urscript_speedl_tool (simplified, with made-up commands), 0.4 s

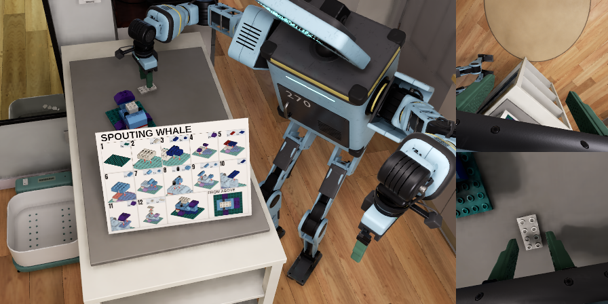R -221 1236 1451, 1 100 1, -51 -1 86, 43. L 361 915 599, 0 100 0, -68 0 -73, 110. Base. Camera 1296, 4 74 67, 100 -6 0

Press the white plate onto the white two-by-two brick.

right: speedl(in_tool([0.000, -0.005, 0.059, 0.00, 0.00, 0.00]), a=5)
right: rq_move(155)
left: speedl(in_tool([0.000, 0.000, 0.000, 0.00, 0.00, 0.00]), a=5)
left: rq_move(0)
set_base([0.000, 0.000, 0.000])
